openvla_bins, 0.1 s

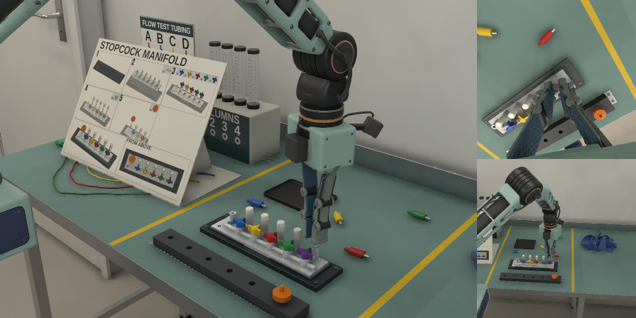R 122 110 860, 1 92 40, 43 36 -83, 12. Base. Camera 520, -1 -92 -40

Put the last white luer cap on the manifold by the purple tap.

128 128 128 128 128 128 0 128 128 128
